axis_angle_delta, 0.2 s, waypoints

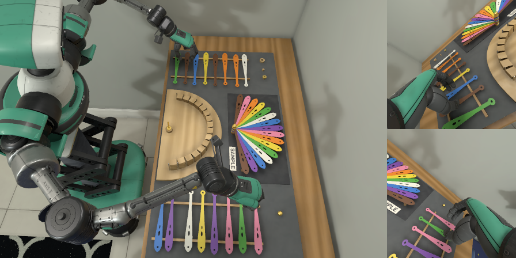R 684 -313 983, -1 0 -100, 100 3 -1, 28, tips 15 23 124, 24 66 126, 6 68 126, -10 40 66, -21 39 60. L 481 323 901, 1 0 -100, -100 4 -1, 29, tips 15 -25 125, 24 -69 125, 6 -69 125, -10 -40 66, -22 -39 60. Base. Camera 557 -574 1768, -3 52 -85, 100 4 -1

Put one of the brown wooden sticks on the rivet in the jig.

right position: 1.1 -0.1 -0.1; rotation: -0.39 -0.87 -0.30 0.2; gripper: 2.2; thumb: 0.0 0.3 0.0; index: 0.0 -0.2 0.0; middle: 0.0 -0.3 0.0; ring: 0.0 0.0 0.0; little: 0.0 0.0 0.0
left position: 0.0 0.0 -0.8; rotation: -0.08 -0.99 0.09 0.1; gripper: 2.5; thumb: 0.0 -0.2 0.0; index: 0.0 0.3 0.0; middle: 0.0 0.3 0.0; ring: -0.1 0.0 0.0; little: 0.1 0.0 0.0
base: 0.0 0.0 0.0
